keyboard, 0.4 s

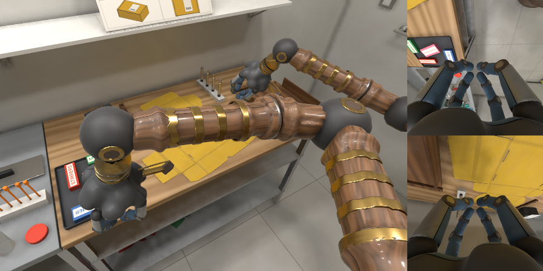R 171 598 853, -40 85 35, -92 -36 -17, 17, tips 0 -18 178, 18 0 179, 0 18 178, -18 0 179. L -189 530 258, -20 98 4, 93 20 -32, 17, tips 0 19 179, 18 0 178, 0 -18 178, -19 0 179. Base. Camera 1607, 2 72 70, 100 -3 0

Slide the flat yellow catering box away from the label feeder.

R> a6 f41 w11 e4 j2
